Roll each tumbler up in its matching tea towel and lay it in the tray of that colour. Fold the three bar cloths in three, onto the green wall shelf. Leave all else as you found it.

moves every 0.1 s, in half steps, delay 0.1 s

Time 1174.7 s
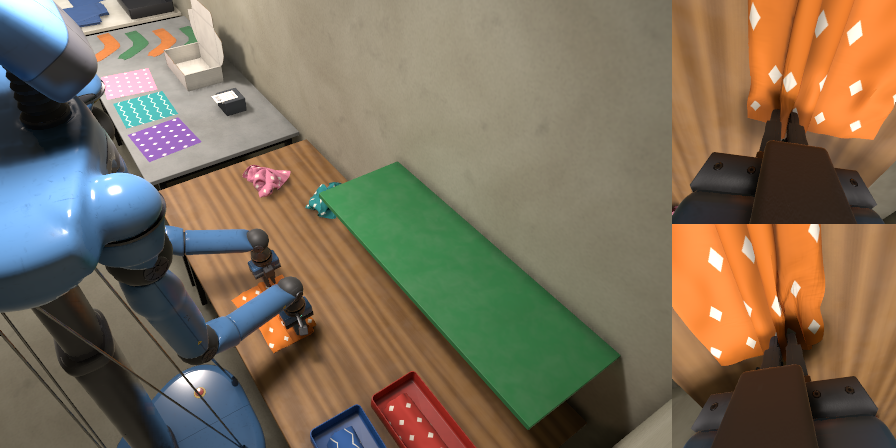C546 R480836453508600505584490553012e426753392 L451836500509599506416511447013e372753478

R502500501
R502502501 L500502500
hold
hold
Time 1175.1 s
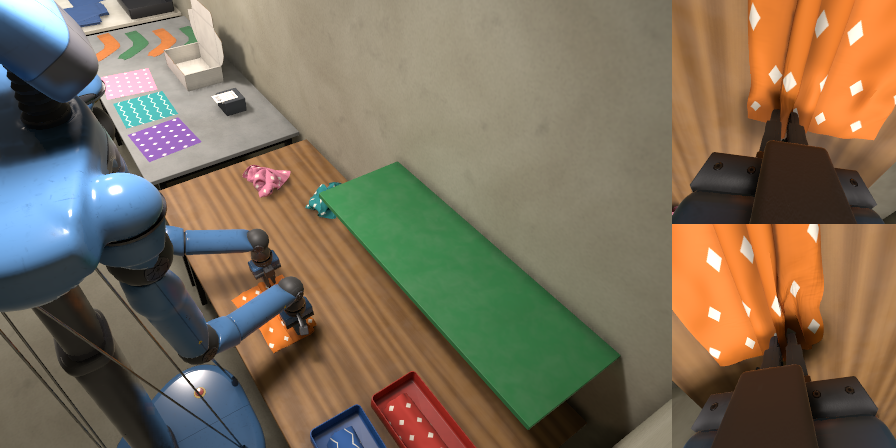C546 R481836453508600505584490553012e426753392 L451836500509599506416511447013e372753478

R500498500
hold
R501504498497500505494 L500504500497500505494
R500510500492500514494 L500510500490500515494
R503512502490500515511 L503512502489500517509
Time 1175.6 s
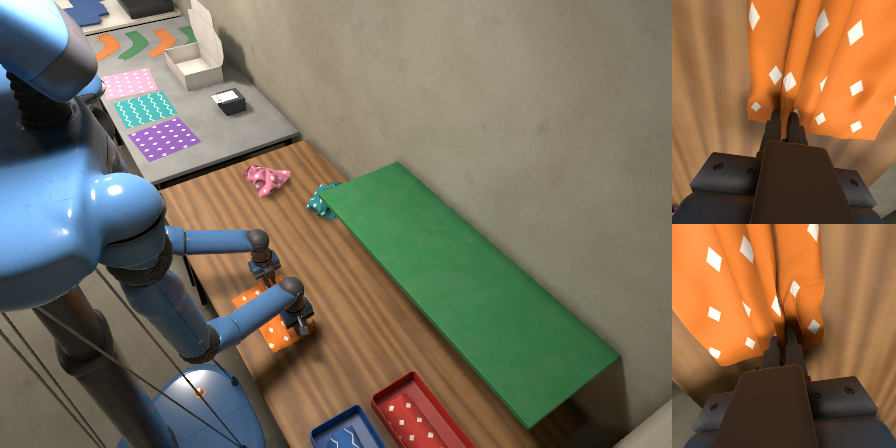C546 R481837453507600504584492553012e427753393 L451837500507600505416509447013e373753478

R508508503 L508508505
R510504506499500502524 L510504506499500502523
R508502505 L508502505
R510498506500500500512 L507500507500500500522
